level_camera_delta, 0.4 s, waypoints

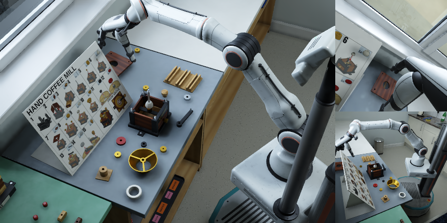R -217 1246 1459, 0 100 0, -83 0 56, 136, tips 22 -16 175, 34 147 178, 9 149 178, -14 57 94, -31 56 84. Base. Camera 1389, 0 74 67, 100 1 0

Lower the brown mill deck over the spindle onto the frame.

R471546552501499501499t500500500i500502500m500500500r500500499l500500499 B500500500
